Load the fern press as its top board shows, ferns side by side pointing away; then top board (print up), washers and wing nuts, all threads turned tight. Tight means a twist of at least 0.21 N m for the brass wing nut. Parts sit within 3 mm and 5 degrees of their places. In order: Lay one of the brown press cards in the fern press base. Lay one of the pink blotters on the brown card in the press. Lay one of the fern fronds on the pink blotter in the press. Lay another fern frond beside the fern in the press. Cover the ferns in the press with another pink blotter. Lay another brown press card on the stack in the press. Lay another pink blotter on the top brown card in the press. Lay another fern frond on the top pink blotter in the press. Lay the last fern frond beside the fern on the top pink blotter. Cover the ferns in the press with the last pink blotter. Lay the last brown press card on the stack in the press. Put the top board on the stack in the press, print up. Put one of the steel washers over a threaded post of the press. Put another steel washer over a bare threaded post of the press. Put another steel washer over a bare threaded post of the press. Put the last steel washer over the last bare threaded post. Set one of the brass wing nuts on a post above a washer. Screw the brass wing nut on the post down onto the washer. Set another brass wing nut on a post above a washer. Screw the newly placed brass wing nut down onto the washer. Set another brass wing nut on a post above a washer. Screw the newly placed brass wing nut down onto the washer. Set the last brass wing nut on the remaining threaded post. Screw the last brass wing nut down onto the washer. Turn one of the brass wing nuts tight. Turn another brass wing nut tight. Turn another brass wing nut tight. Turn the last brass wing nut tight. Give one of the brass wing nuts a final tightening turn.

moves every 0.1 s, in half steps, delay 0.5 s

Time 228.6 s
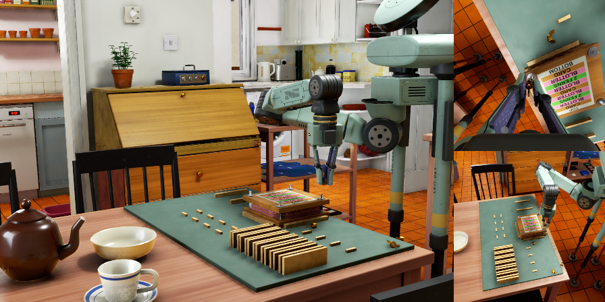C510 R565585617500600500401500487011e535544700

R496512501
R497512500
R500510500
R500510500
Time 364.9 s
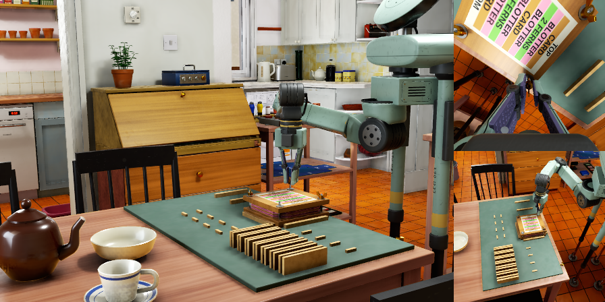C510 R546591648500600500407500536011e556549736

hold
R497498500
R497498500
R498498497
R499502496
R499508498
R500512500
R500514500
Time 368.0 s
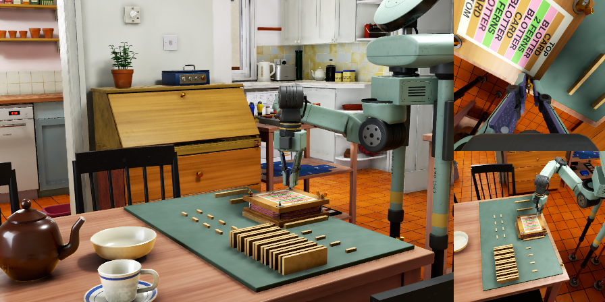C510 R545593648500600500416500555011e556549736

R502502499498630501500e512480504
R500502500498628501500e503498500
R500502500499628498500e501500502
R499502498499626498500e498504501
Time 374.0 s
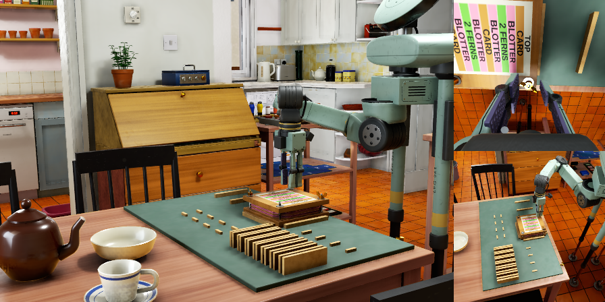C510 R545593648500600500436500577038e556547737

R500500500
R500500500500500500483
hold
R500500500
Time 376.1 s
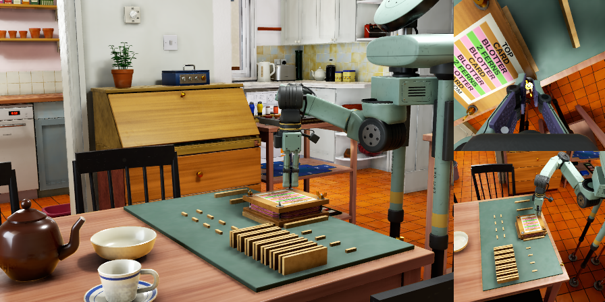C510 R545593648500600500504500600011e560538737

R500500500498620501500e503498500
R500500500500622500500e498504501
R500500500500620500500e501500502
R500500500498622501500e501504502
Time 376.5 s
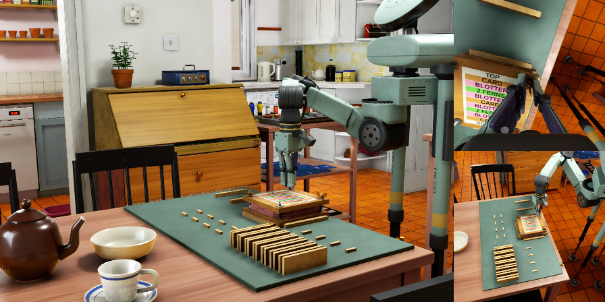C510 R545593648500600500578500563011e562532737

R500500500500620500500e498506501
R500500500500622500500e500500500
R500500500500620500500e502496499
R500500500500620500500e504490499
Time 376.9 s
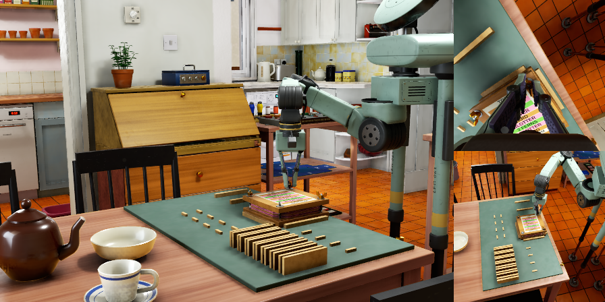C510 R545593648500600500599500485011e562532737

R500500500500620500500e498502501
R500500500500622500500e500498500
R500500500500624500500e497504500
R498500501500620500500e500504500
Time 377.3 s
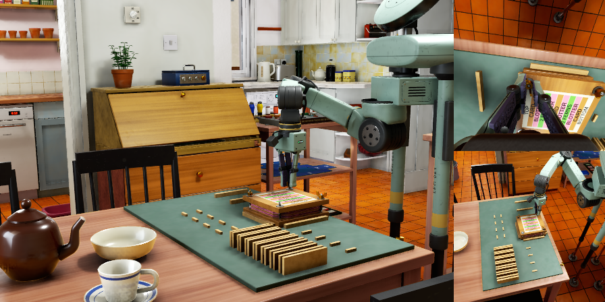C510 R545593648500600500554500416011e562533737

R498500501500622500500e500502500
R500500500500620500500
R500500500500614500500e519458496
R500500500500572500500
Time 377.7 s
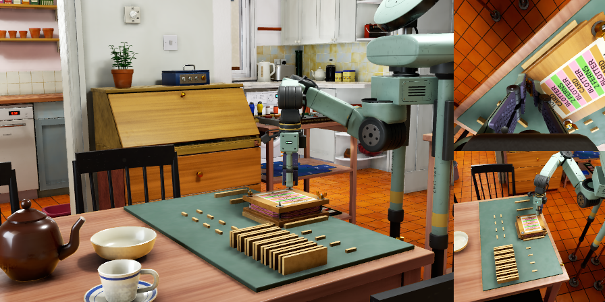C510 R545593648500600500473500404011e562532737

R500500500500532500500
hold
hold
R500500500500498500512
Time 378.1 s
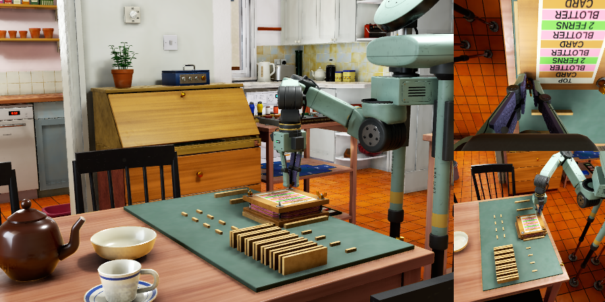C510 R545593648500600500410500457011e563531737

hold
hold
hold
R500500500500494500515
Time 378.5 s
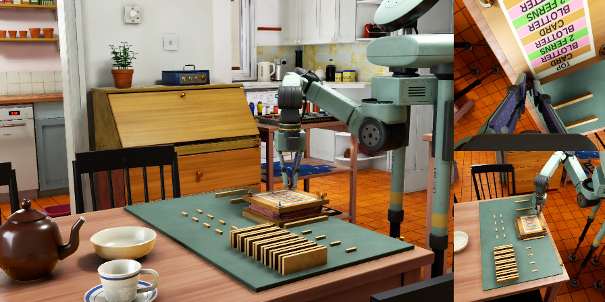C510 R545593648500600500401500489011e565526736

R500500500500454500500
R500500500500410500500
R500502500500386500500e475556506
R500502500500382500500
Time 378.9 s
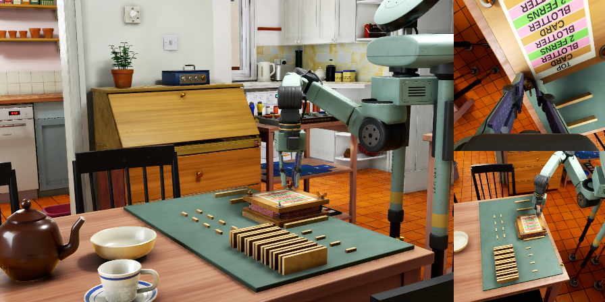C510 R545593648500600500401500488023e565526736

R502500499500380500500e473562500
R502500499501380502500
R500500500501378502500
R500500500500378500500e490528500
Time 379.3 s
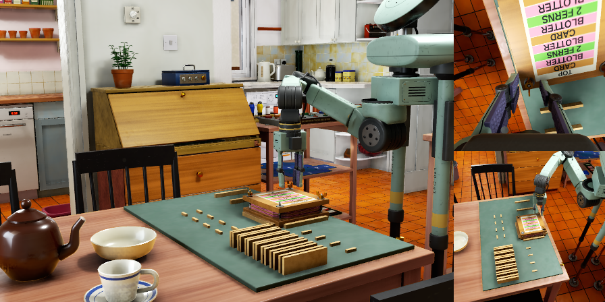C510 R545593648500600500409500458038e563530737

R500500500502382499500e493512497
R501500502502380499500e499498498
R500500500500380500500e500500500
R500500500500378500500e502496503
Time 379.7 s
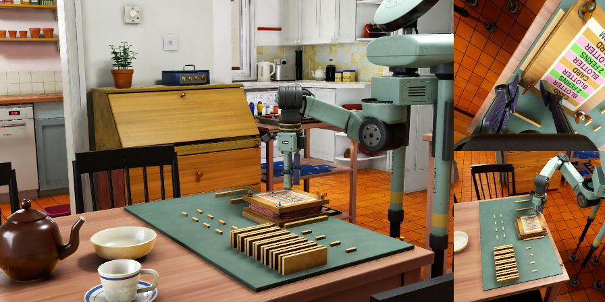C510 R545593648500600500470500405038e558543737

R500500500500378500500e500500500
R501500502500378500500e503496500
R501500502500380500500e501502502
R501500502500380500500e503494500
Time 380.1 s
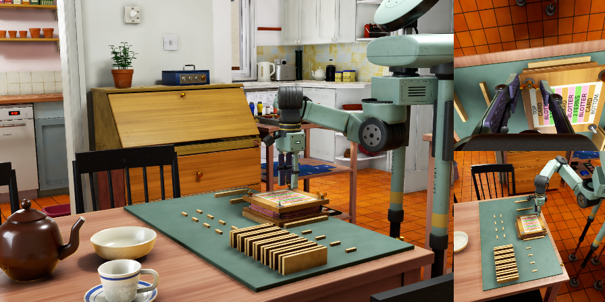C510 R545593648500600500551500414038e556546736

R500500500500380500500e500500500
R500500500500380500500e501498502
R500500500500380500500e500504503
R498500501500380500500e501500502
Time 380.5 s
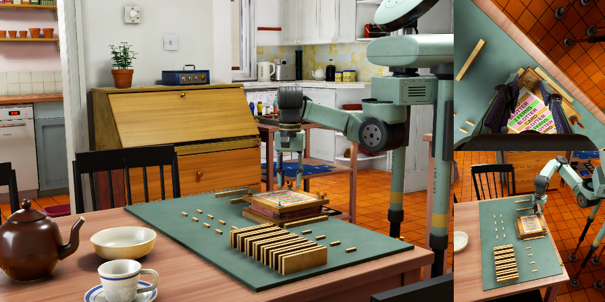C510 R545593648500600500598500482038e557546737

R498500501500380500500e500502500
R498500501500378500500e502496499
R500500500501378502500e499500498
R500500500501380502500e496508498
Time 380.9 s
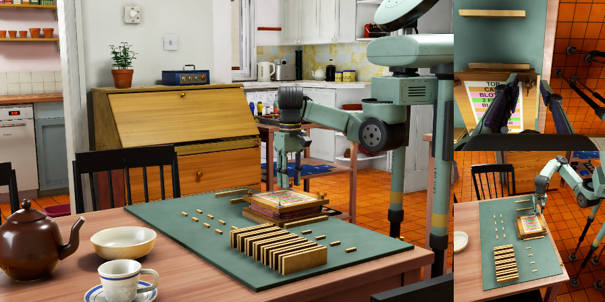C510 R545593648500600500579500562038e557546737

R499500498500380500500e498504501
R499500498500380500500
R500500500500378500500
R500502500500386500500e485544493
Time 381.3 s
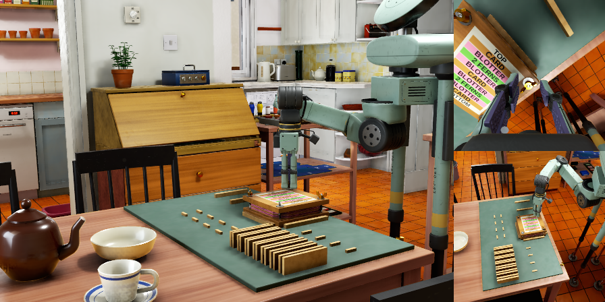C510 R545593648500600500507500600038e557546737

R499500498500428500500
hold
R500500500
hold
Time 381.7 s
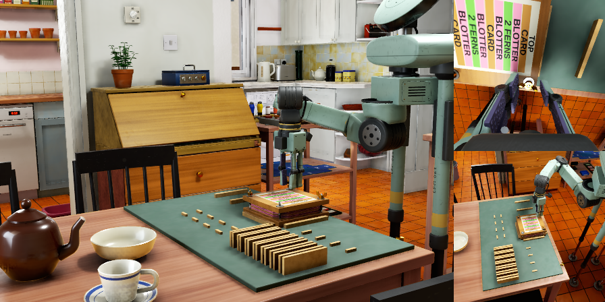C510 R545593648500600500430500571038e556548737

R500500500500500500483
hold
hold
hold
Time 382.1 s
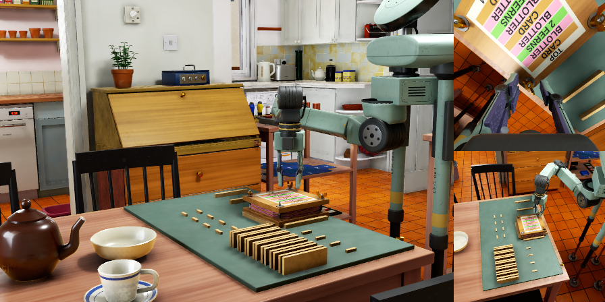C510 R545593648500600499403500525038e554554736

hold
hold
R500500500501508502478
R500500500500546500500
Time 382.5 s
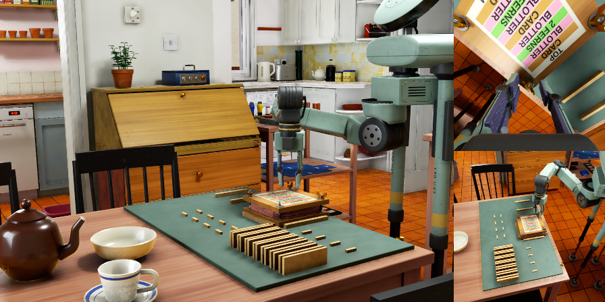C510 R545593648500600499403500525033e554554736

R498500501500590500500
R498500504500614500500
R501500502500622500500
R501500502500622500500e523440506
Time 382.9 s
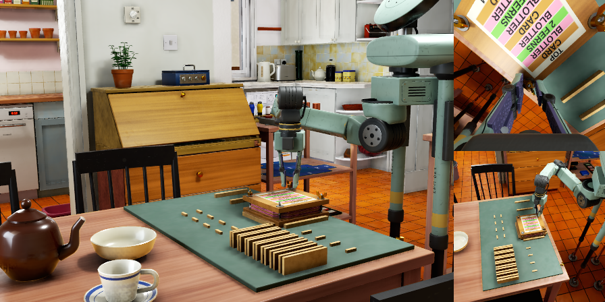C510 R545593648500600499403500525021e554554736

R501500502500622500500
R501500502500622500500
R501500502499618498500
R501500502499620498500e514470500
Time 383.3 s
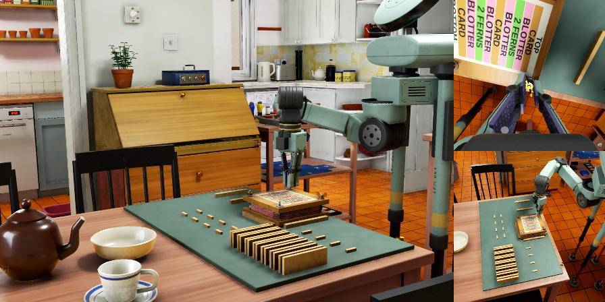C510 R545594648500600500428500569012e556548736

R500500500500620500500e510482503
R500500500500620500500e500502500
R502500499498620501500e501502502
R500500500498620501500e500504500
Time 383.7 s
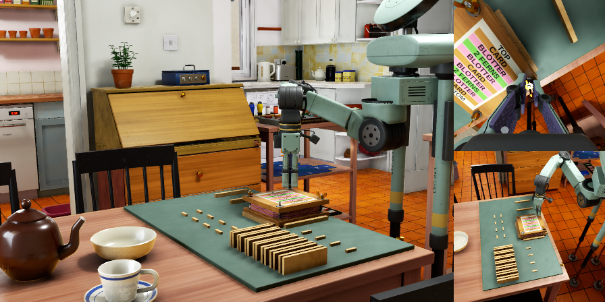C510 R545594648500600500516500599011e560536737

R500500500500620500500e497508502
R500500500500620500500e500500500
R500500500500620500500e497504500
R500500500500620500500e503492498
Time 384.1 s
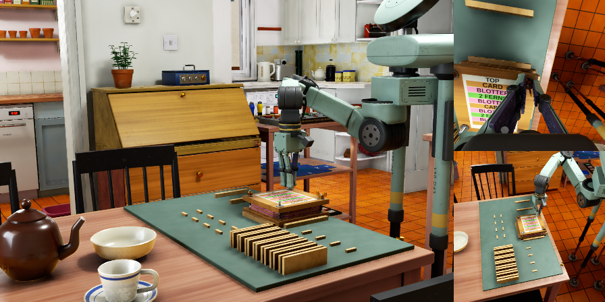C510 R545594648501600500584499555011e562532737

R500500500500622500500e500500500
R500500500500620500500e502494496
R499500498500620500500e497504500
R498500501500622500500e499504498
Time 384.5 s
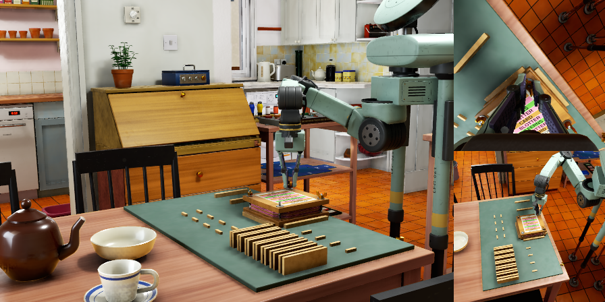C510 R545594648500600500597499474011e562533737

R498500501500622500500e500502500
R498500501500622500500e498506501
R498500501500620500500e502496499
R498500501500620500500e499498496
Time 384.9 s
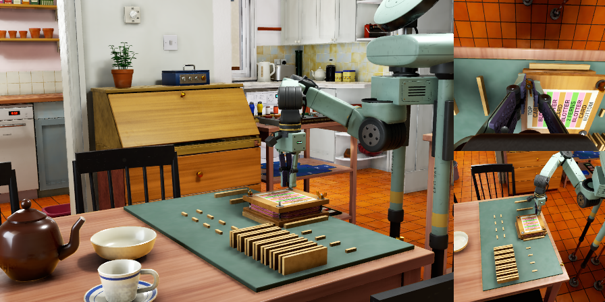C510 R545594648501600500545500411011e562532737

R498500501500622500500e506490501
R498502501500620500500
R498502501500614500500
R498502501500574500500
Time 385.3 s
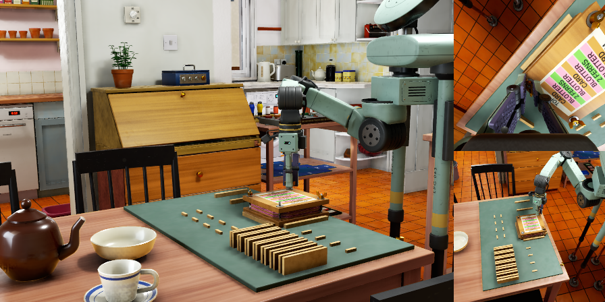C510 R545594648500600500463500407011e562533737

R498500501500530500500
hold
hold
R500500500500500500512
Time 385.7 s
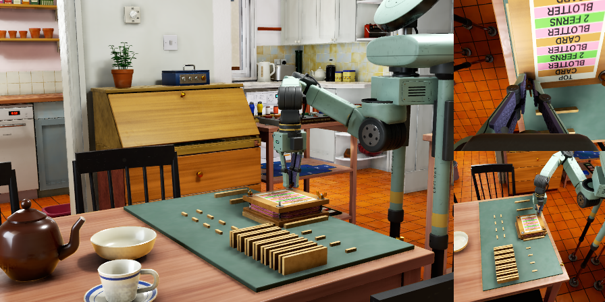C510 R545594648500600499406500467011e563530737

hold
hold
hold
R500502500500492500515e494510502
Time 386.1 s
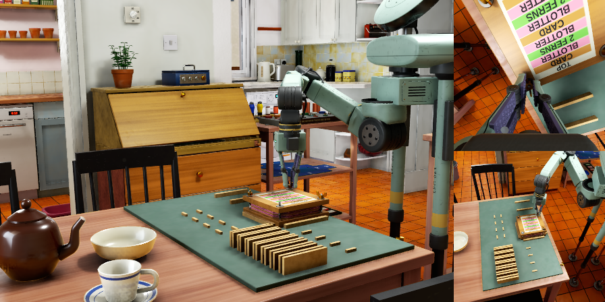C510 R545594648500600500401500489011e566525736

R500500500500452500500e485530503
R500500500500410500500
R500500500500386500500
R502500499501382502500e472558502
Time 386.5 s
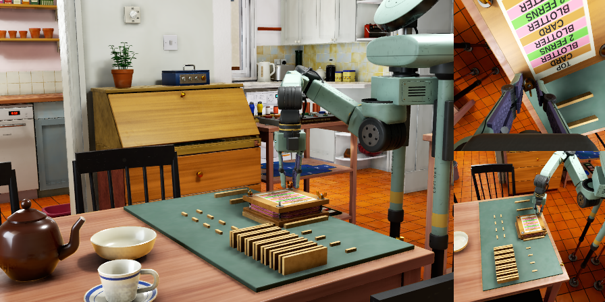C510 R545594648500600500401500489023e566524736

R502500499501378502500
R500500500500380500500
R500502500502380499500
R500500500503382500500
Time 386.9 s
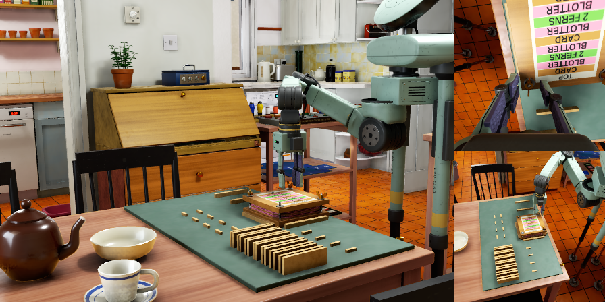C510 R545594648500600499409500458038e564530737

R500500500501380502500e492522499
R502500499500382500500e496514501
R503500500500380500500e503496500
R500500500500380500500e500502500
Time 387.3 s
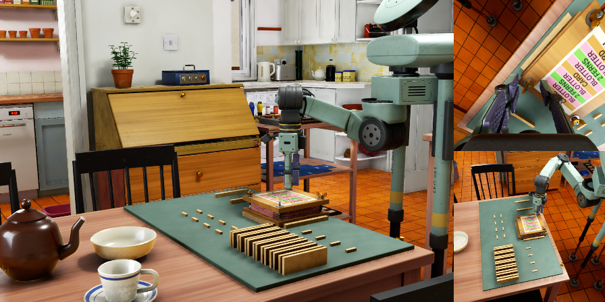C510 R545594648500600499480499402038e559541737

R500500503500382500500e506490501
R500500500502382499500
R501500502502378499500e503490500
R500502500500378500500e500504500
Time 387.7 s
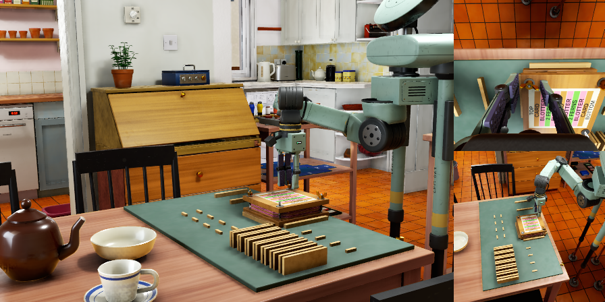C510 R545594648500600500560500420038e556547737

R500500503500378500500e506488501
R500500500500378500500
R500500500500382500500e500500500
R500500500500382500500e500502500
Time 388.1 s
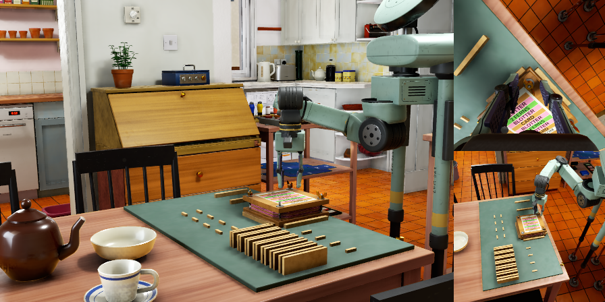C510 R545594648500600500600500491038e556547737

R498500501500382500500e506486501
R500500500500380500500e500502500
R498500501500382500500e502496499
R500500500500380500500e497508500
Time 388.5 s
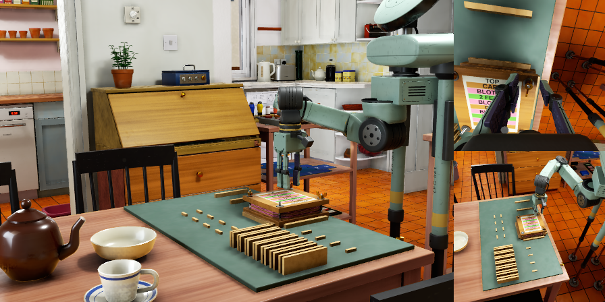C510 R545594648500600500572500569038e556547737

R500500500500380500500e502494499
R499500498500378500500e499500498
R497500500501382502500
R499500498500386500500
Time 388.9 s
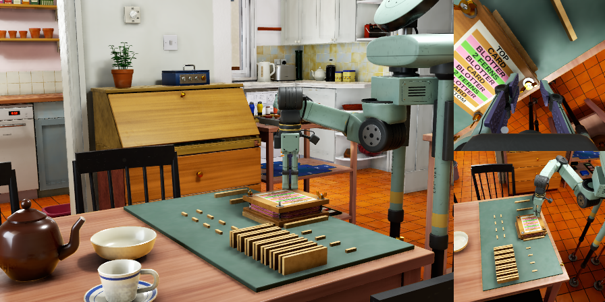C510 R545594648500600500497500600038e557546737

R500500500500426500500
R500500500
hold
R500500500500500500500
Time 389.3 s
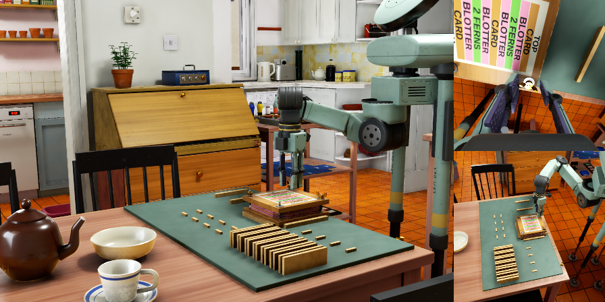C510 R545594648500600500423500564038e557546737

hold
R500500500
R500500500500500500482
hold
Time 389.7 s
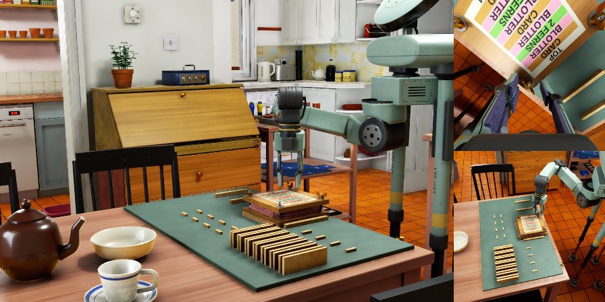C510 R545594648500600500403500526038e555552736

R500500500
hold
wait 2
R498500501500508500479
R500500500500548500500
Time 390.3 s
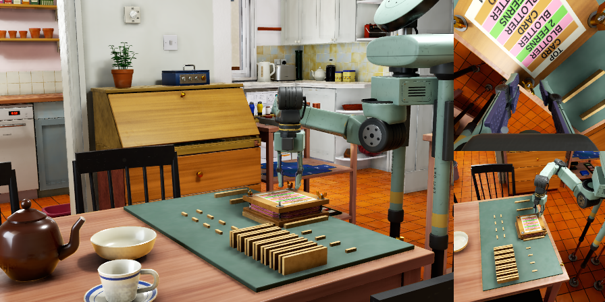C510 R545594648500600500403500526035e555552736

R500500500500590500500
R500500503500614500500e520446503
R501500502500622500500
R501500502500620500500
